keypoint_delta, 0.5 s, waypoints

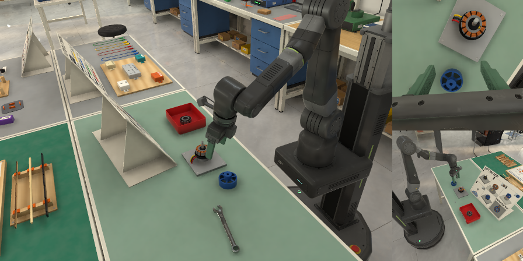R 24 633 818, -20 97 13, 54 0 84, 78. Camera 749, -4 56 82, 100 7 0

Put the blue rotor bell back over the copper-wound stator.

R541522477523494453415494484
